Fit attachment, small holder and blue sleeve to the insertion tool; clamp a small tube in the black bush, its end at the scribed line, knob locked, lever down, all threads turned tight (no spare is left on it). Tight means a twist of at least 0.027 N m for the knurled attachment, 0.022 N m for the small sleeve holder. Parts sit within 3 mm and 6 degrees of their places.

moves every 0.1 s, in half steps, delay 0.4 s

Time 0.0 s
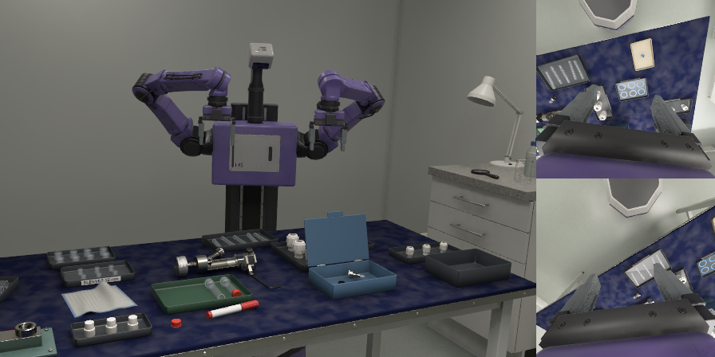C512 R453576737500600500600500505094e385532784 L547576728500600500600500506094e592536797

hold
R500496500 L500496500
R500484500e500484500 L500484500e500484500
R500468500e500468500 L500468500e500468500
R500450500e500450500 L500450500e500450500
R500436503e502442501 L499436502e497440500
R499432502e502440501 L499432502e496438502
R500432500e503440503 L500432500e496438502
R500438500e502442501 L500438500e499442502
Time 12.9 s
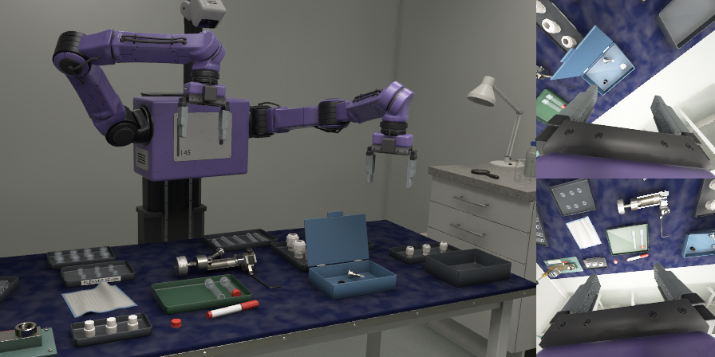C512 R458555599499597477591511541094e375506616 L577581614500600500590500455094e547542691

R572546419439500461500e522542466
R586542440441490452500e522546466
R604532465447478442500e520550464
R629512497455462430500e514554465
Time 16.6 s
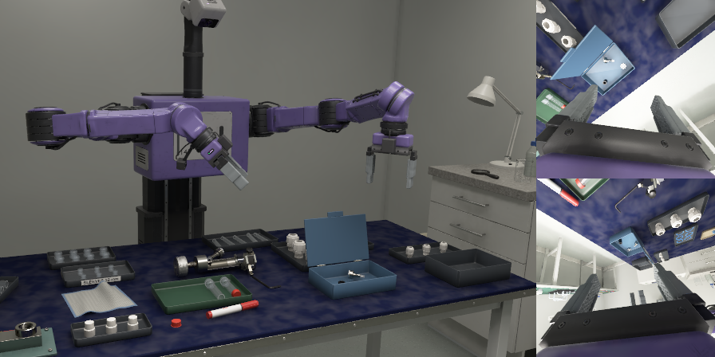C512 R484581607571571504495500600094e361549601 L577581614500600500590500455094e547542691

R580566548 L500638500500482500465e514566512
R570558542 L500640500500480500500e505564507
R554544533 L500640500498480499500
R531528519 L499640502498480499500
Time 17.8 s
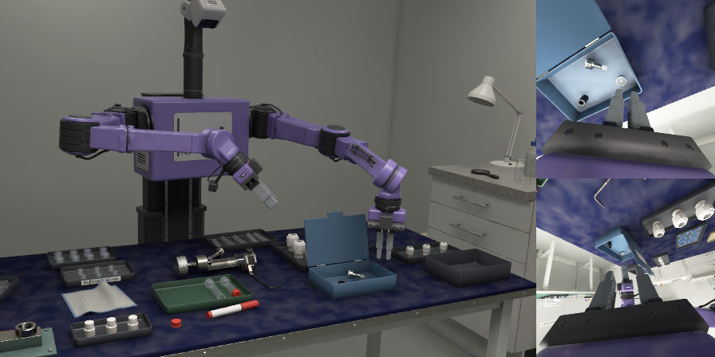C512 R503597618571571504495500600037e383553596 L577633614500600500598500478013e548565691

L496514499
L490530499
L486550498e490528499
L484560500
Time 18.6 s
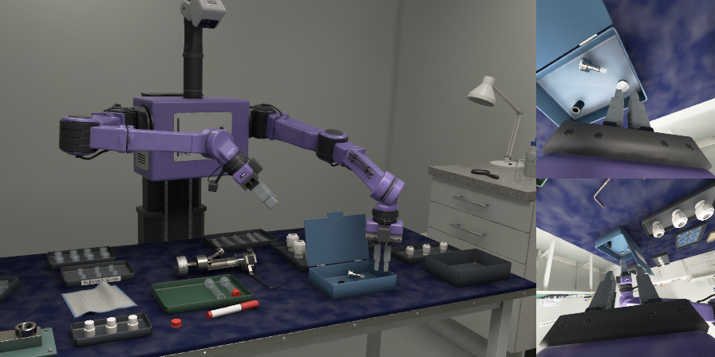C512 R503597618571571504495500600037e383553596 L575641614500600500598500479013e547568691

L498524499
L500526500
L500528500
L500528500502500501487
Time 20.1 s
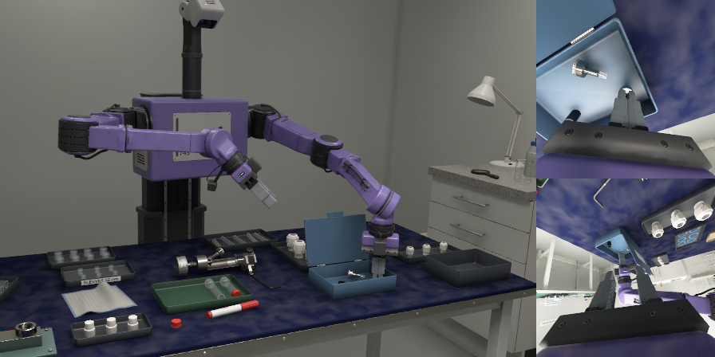C512 R502597619571570504495500600037e383553596 L574647614501600500598499479004e544571689

R504502501 L416410509504490532500e522474527
R506504500 L399416510504488541500
R508504499 L387422511503486545500
R507502501 L383426513504486548500
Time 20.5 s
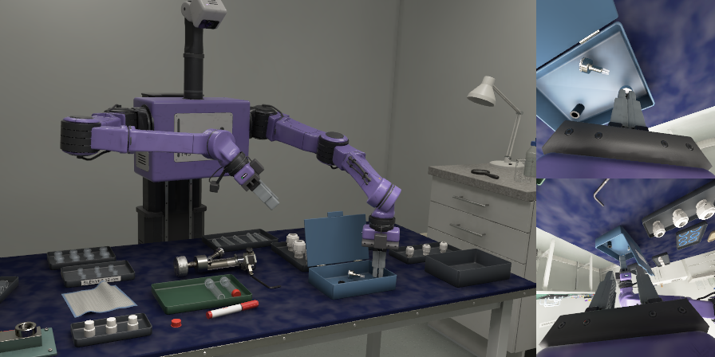C512 R504597618571571504495500600037e384553596 L572639614497600499598502481004e549567693

R506502502 L380430513504486548500
R506502502 L380432513505486549500e513500522
R507502501 L380432513505486549500
R507502501 L382434512505486549500
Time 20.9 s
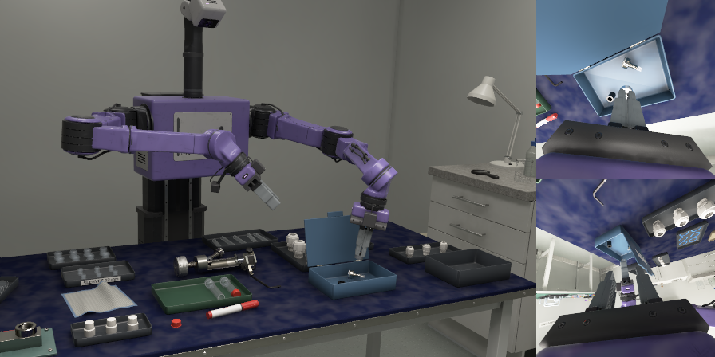C512 R505598618571571504495500600037e385553596 L557626615477597500597523487004e553563698

R506502500 L383434513504486548500
R507504501 L387436511503488545500
R508508499 L404444510503490539500
R514514502 L425456507502492531500
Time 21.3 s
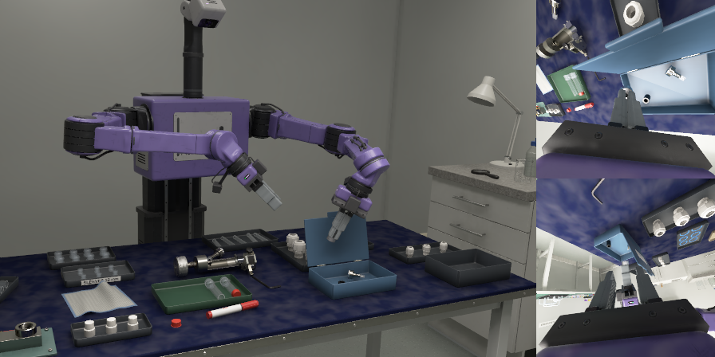C512 R506598618571571504494500600037e386553596 L538615618453588499588547495004e555563702

R523526501 L455472503501494520500
R530536502
R533540502e533524502
R530538502e533526502 Le498508499
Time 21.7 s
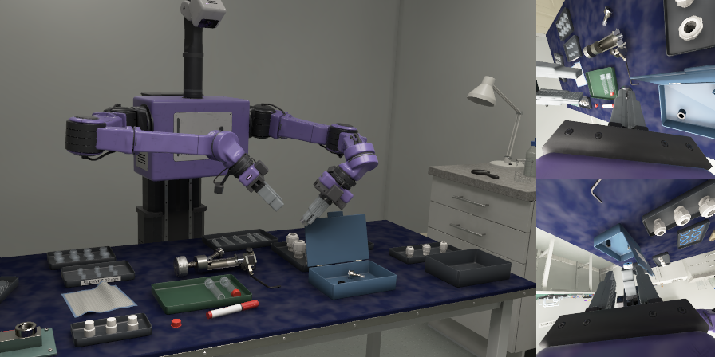C512 R507598618571571504495500600037e387553596 L521606619434575497575566502004e557563705

R523528501
R516520500500500500490
R510508501
hold
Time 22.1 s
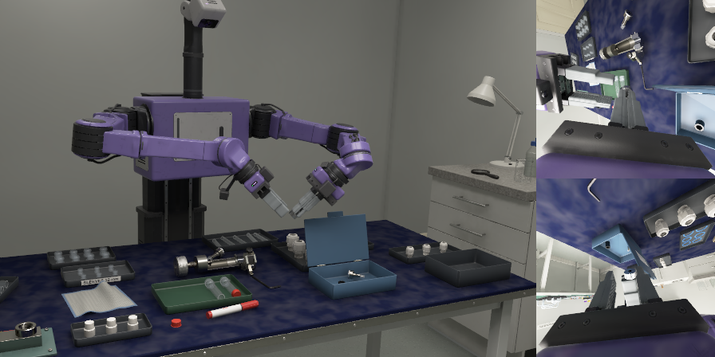C512 R512604619571571504495500600037e392556596 L517603620430571496571570504004e557563706

R508500494
R508496494 L495496503502502504500
hold
R508498494497504500481
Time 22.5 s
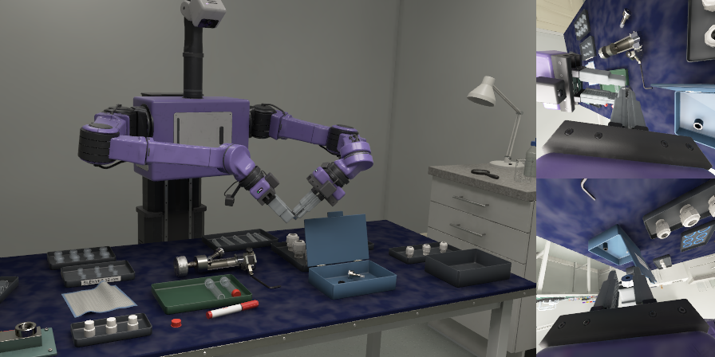C512 R514607620571571505494499600027e394558596 L518604619431572495572570503004e557564706

hold
hold
hold
hold
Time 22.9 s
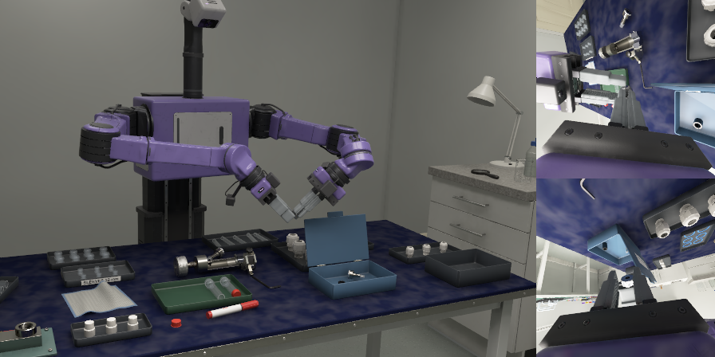C512 R515606620571571506493499600027e395557596 L518603619430571495571570503004e557564706

hold
R503498490497502500514
hold
hold
R500500500500502500500
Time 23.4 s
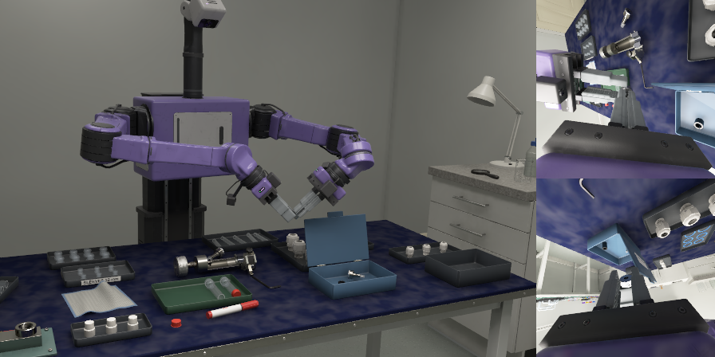C512 R515606620570571505494499600023e396557596 L518603619430571495571570503004e557564706

R498498499
R493498499
R487496497
R480492499
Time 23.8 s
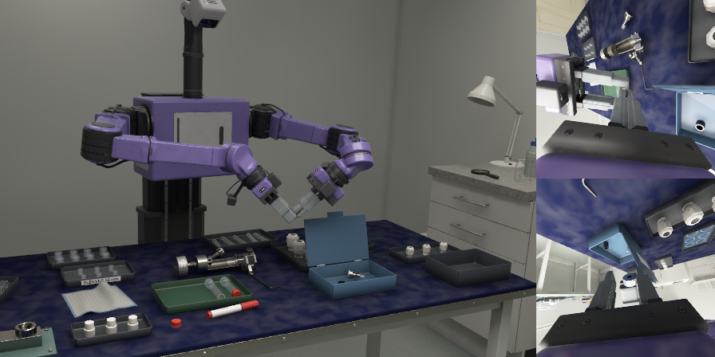C512 R515606619570571504494500600037e396557596 L517603619429571496571571503004e557564706

R479492497
R480492499
R486494501
hold
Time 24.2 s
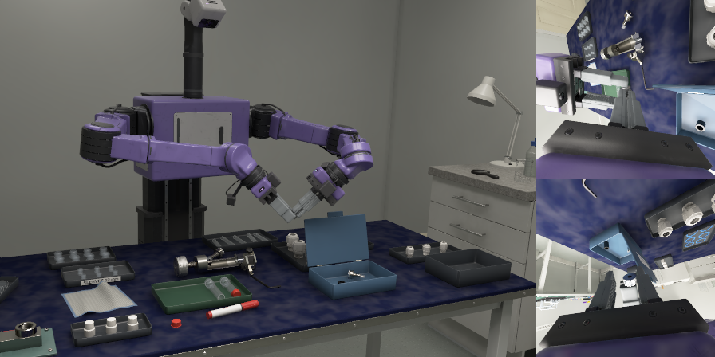C512 R514606619571571504495500600037e394557596 L517603619429571496570571503004e557564706

hold
hold
R503502500
R506504500
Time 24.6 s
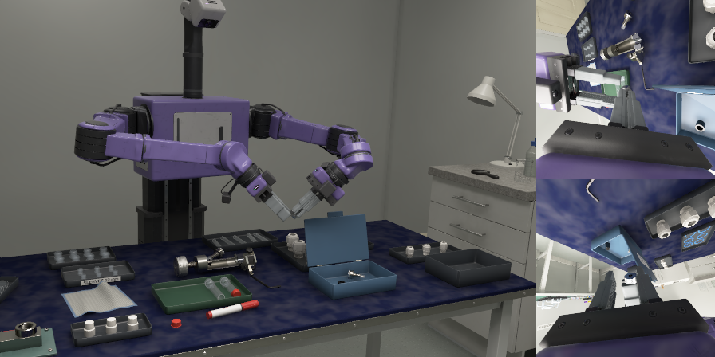C512 R511605619571571504495500600037e392556596 L517603620429571496571571503004e557564706

R511510502
R516512503
R517512502
R514510502500500500490
hold
R504502498
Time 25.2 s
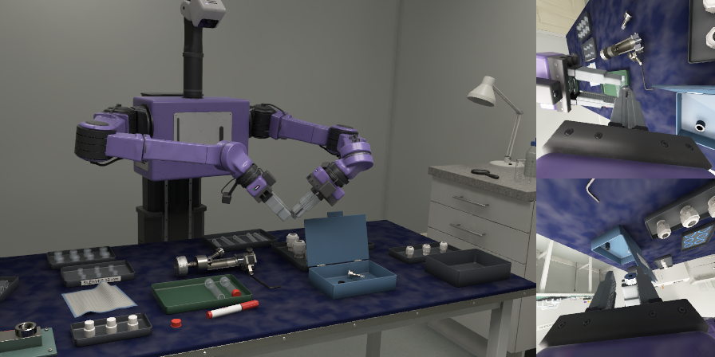C512 R512605619571571504495500600037e393556596 L517603620429571496571571503004e557564706

R505498494
R508494494
hold
hold
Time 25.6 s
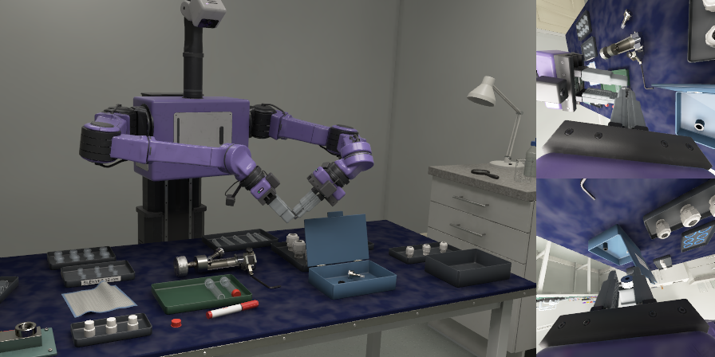C512 R514607620570571504494500600027e395557596 L518603619430571495571570503004e557564706

hold
hold
R501498493498502499481
hold
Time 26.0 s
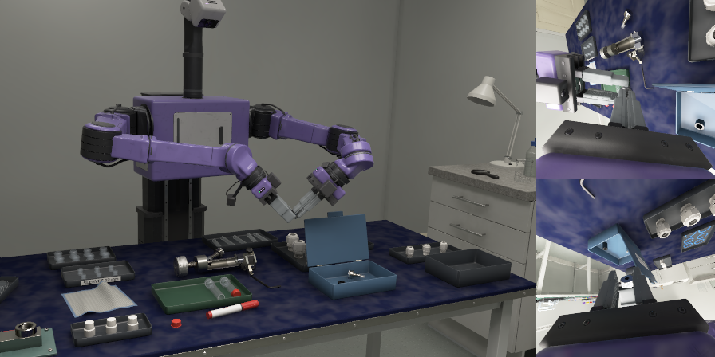C512 R515606620570571505494500600027e396557596 L518603619430571495571571503004e557564706

hold
hold
hold
hold
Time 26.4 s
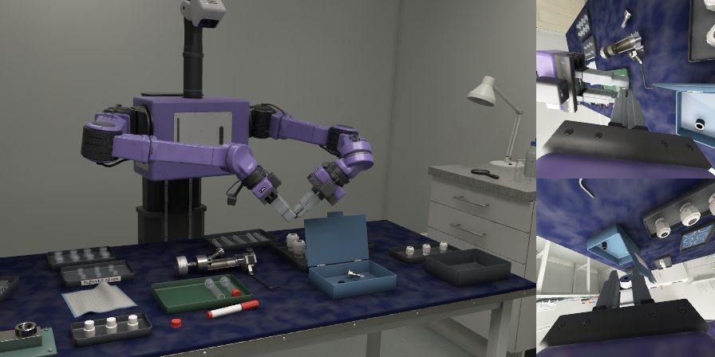C512 R515606620570571505493500600023e396557596 L518603619430571495571571503004e557564706

L496502505503502500512
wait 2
L497502503
R493502502499500502500e497508500 L503496503
R480512504499498504500 L513486503500502500500
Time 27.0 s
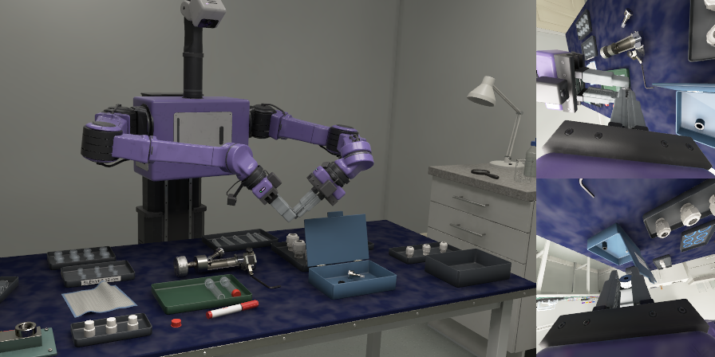C512 R515606619570571504494500600023e396557596 L518603619430571495571570503016e557564706

R458526509498494511500 L518482507494506498514
R433540516495488522500 L512484513488512495500
R415548522494484532500 L492502522479520490500
R403552527491480538500 L468524531474526488500
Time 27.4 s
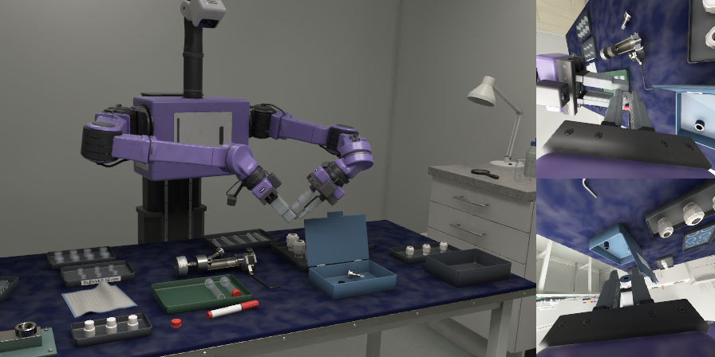C512 R515607619570571503494501600023e395557596 L518603620430571496571570503016e557563706

R397552530492480543500e479482497 L450542536468530485500
R395552531491478545500 L442550537466534484500
R395552531491478545500 L437554536466534484500e505534531
R396552529491478545500 L437554536466534484500e502536528
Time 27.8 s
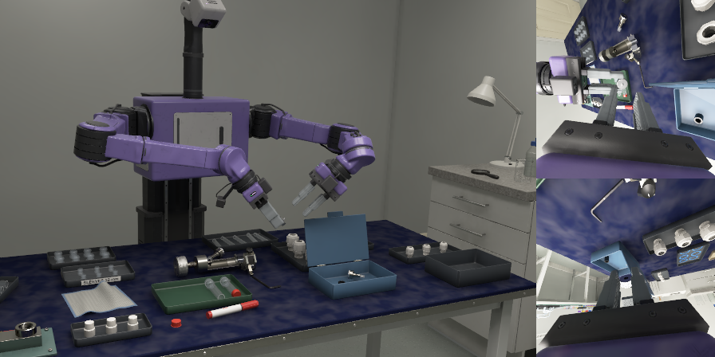C512 R503614622559580506487502599023e391555596 L518602622432573496573567491030e558563709

R395552531491478545500 L437554536466534484500
R393550529491478545500 L437554536466534484500
R393548529491478545500e503488500 L437554536466534484500
R394548528491478545500 L436554535466534484500
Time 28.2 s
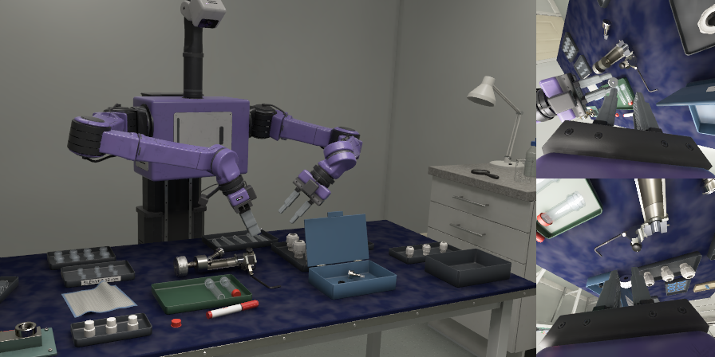C512 R487622627538592507475503597023e388553596 L508610628438578494575557466030e559568714

R405542524492480540500 L436554535466534484500
R423536519494484534500 L437552533466534484500
R447524513496488523500 L437552533465536486500e492536519
R471512506 L439552534465534486500e490538518
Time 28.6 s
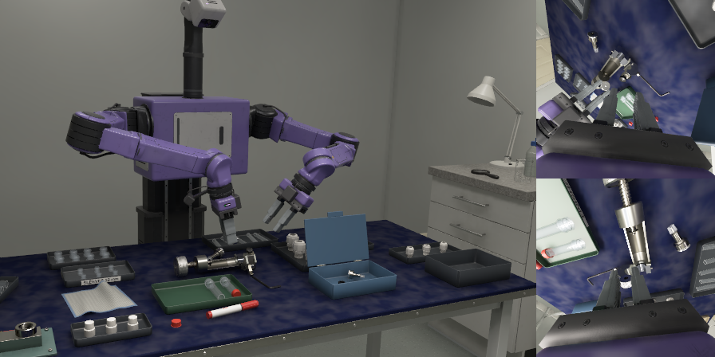C512 R470630631515599505463500593023e388551596 L499619634444582490571541443030e559573718

L436552535466534484500e490540518
L436552535466534484500
R499500502 L441546531469530484500
L454538526475524489500
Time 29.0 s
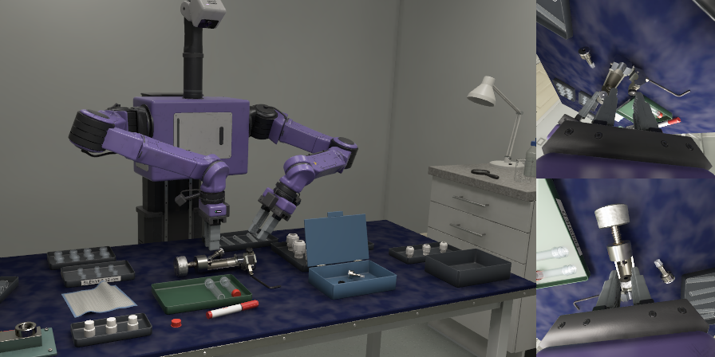C512 R460634634499600503456497590023e390550596 L489628639448584484560523424030e558578721

L470524516482516493500
L484514510
hold
hold
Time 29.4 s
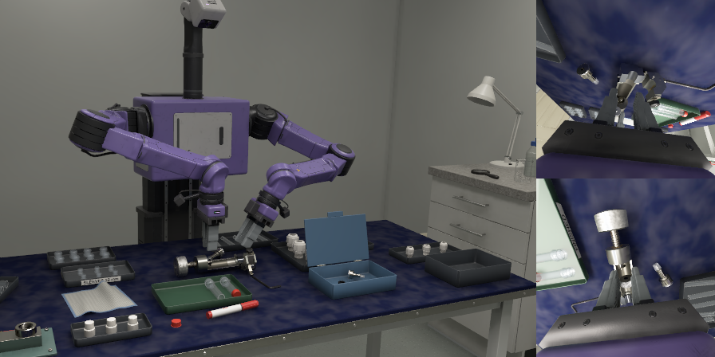C512 R459635634499600503456497590023e390550596 L479635644452585478547504412030e557583723

hold
L503504500500502500470
L507508501
L509512502
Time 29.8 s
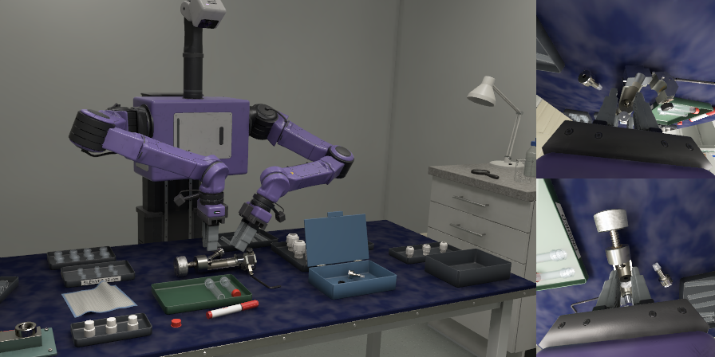C512 R459635634499600503456497590023e390550596 L477637645452585476544500410030e556585723

L510516503
L506518505
L503520505
L499522507499502502500e495512512
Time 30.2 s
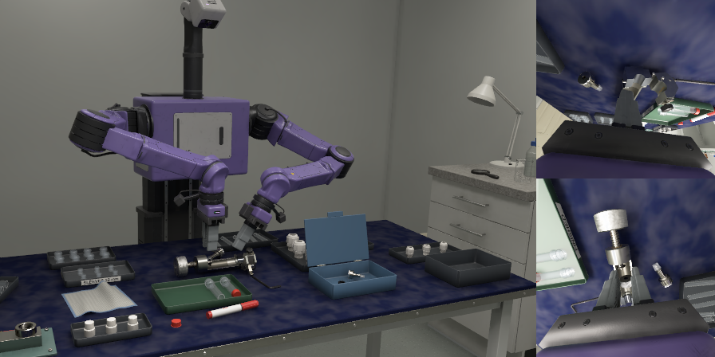C512 R459635634499600503456497590023e390550596 L478638645452585477543500410000e556585724

L498522509e494514513
L498520509
L498518506499500502500
hold
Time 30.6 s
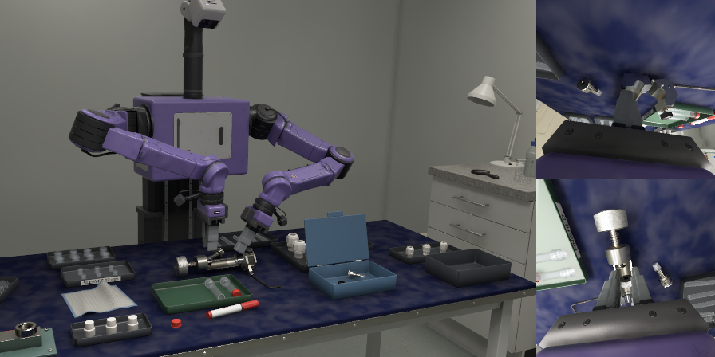C512 R459635634499600503456497590023e390550596 L478641646452585477543500410000e556585725

hold
hold
R504514498500502500500
R507528498
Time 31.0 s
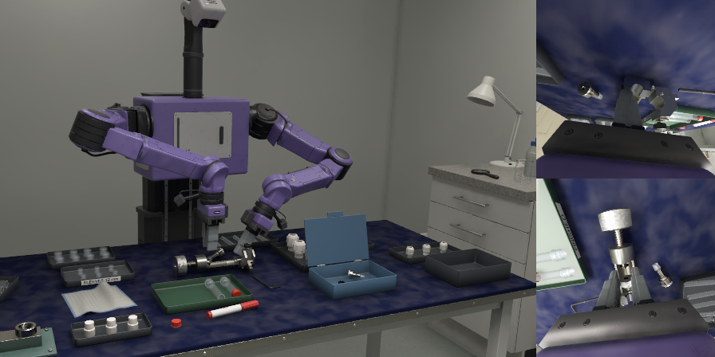C512 R459635634499600503456497590023e390550596 L478643647451584476543499410000e555587727

R507544498500504500500e511530499
R505552497500504500500e514532499
R501546498500504500500e507532501
R498534496
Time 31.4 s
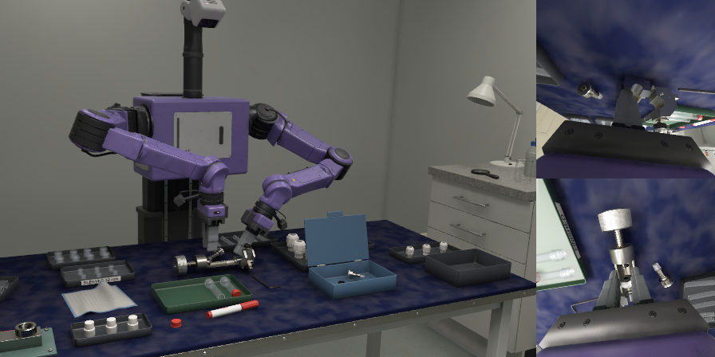C512 R460636634499600503457497590023e391551596 L478643647451584475543499410000e556587727

R495518496
R491508495
hold
hold
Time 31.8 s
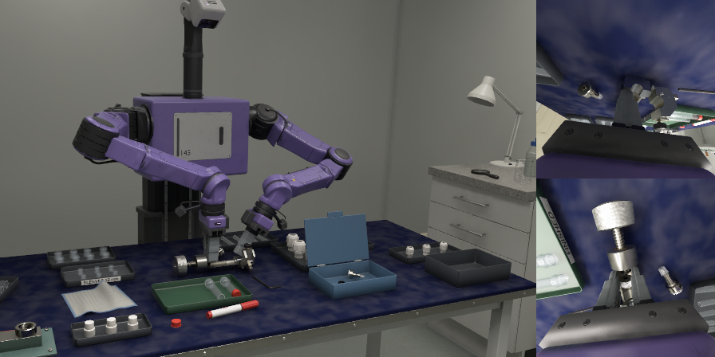C512 R460644634499600503458497591023e393555596 L478643647451584475543499410000e556587727

hold
R494500498
R496502502
R493502505
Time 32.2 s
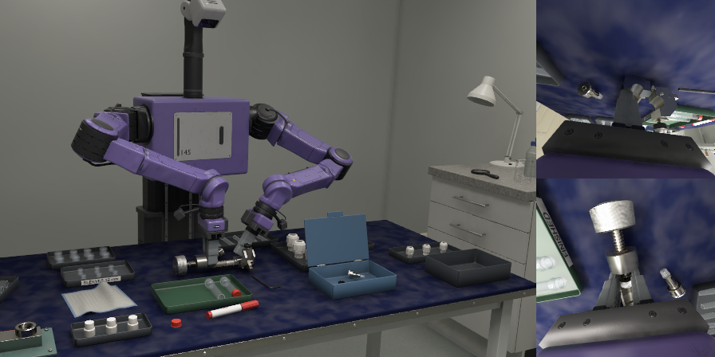C512 R460645634500600504458497591023e392556596 L478643647451583475543498410000e555587727

R493502508
R495502503
R497500497
R499502492
R501502490
R499502492
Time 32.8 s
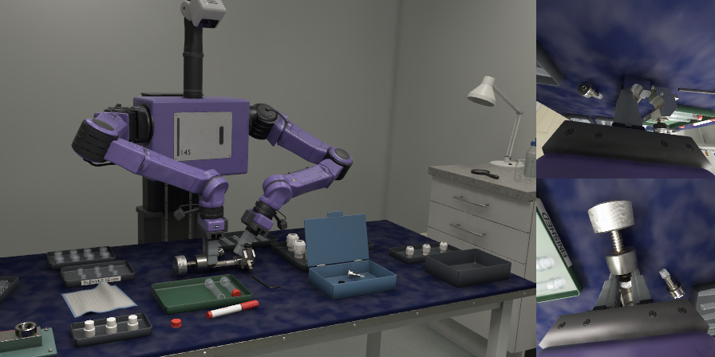C512 R460645634500600503459497591023e392556596 L478643647451583475543499410000e556587727

R496500499
R495502503
R493502505
R495502503
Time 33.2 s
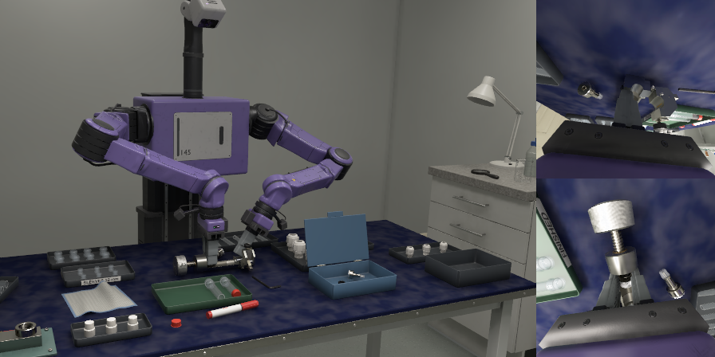C512 R460645634499600504458496591023e392556596 L478643647451583475543498410000e556587727

R498500499
R504502495
R504502493
R504502495 L499512502
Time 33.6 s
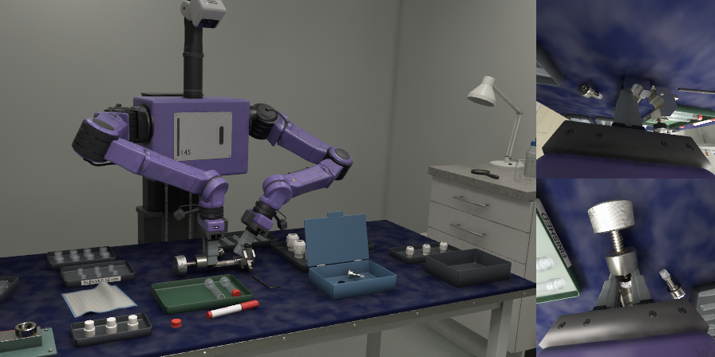C512 R459645634499600503459497591023e392556596 L478643647451583475543499410000e556587727

R501502498
R499502504
R498502506e502506501
R499504504e502508501
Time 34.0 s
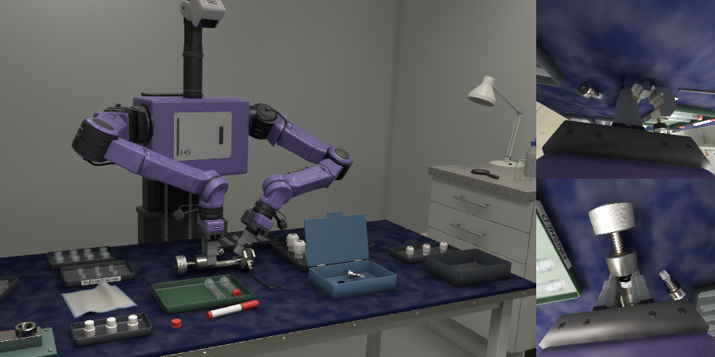C512 R459645634499600503458496591023e392556596 L478643647451584475543498410000e556587727

R500504500e497508500
R504504495e500504500
R504504493e502506501
R504504495
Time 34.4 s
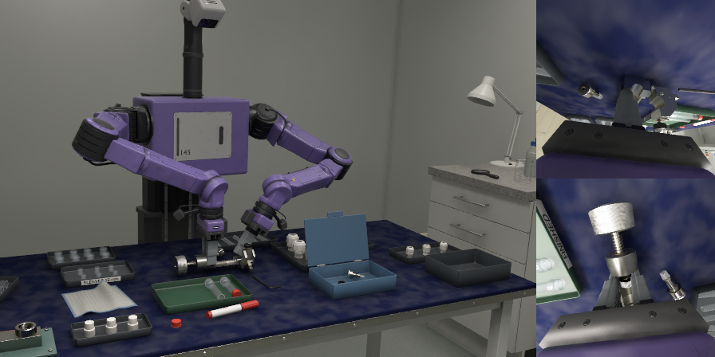C512 R459645634499600502458497591023e392556596 L478643647451584476543499410000e556587727

R501504498
R500506503
hold
R499504502
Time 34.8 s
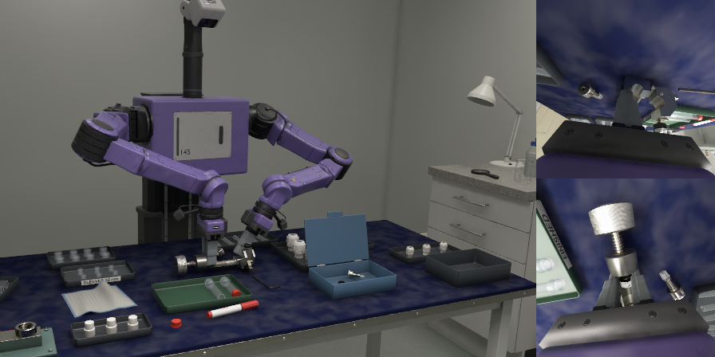C512 R459645634499600503458496591023e392556596 L478643647451584475543499410000e556587727

R498502499
R498500499494502498500
R497500497485502493500
R497500497477502490500
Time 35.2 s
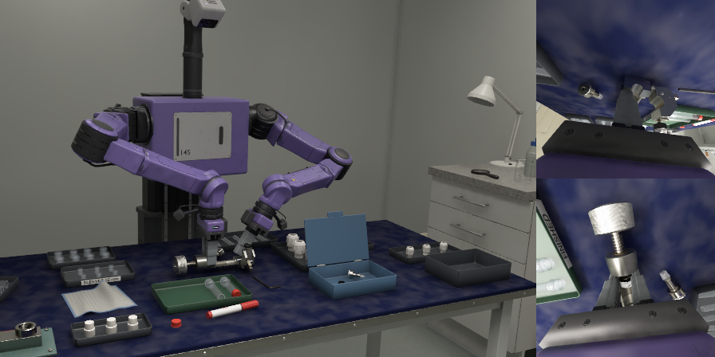C512 R459645634499600503458497591023e392556596 L478643647451584476543499410000e556587727

R498500499477500490500
R498500499482500493500
hold
R504500501
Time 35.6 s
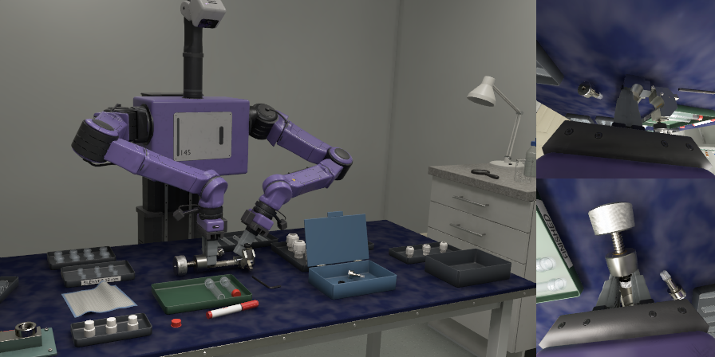C512 R459645634501600498458502591023e393555596 L478643647451583476543499410000e556587727

R509500502
R510500503
hold
hold
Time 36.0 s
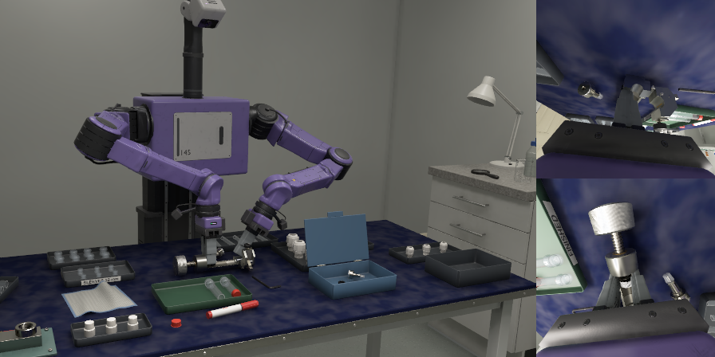C512 R459645634506599489459512590023e394555596 L478643647451583476543499410000e556587727

hold
R503500503e494508500 L499512502
R497500500501500498535e486506498
R496498499
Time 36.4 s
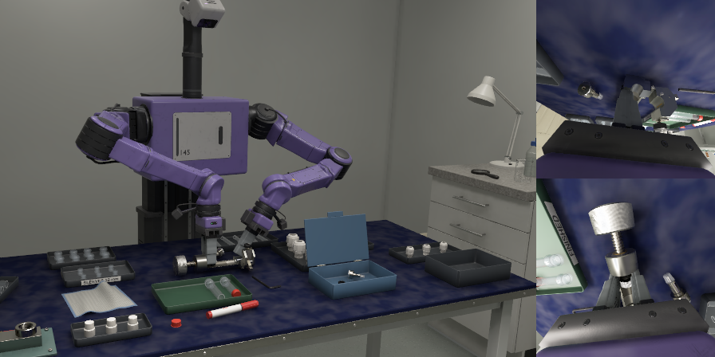C512 R459645634505599488459513590023e395554596 L478643647451584476543499410000e556587727

hold
hold
R498500499501500498500
R497502497505500494500
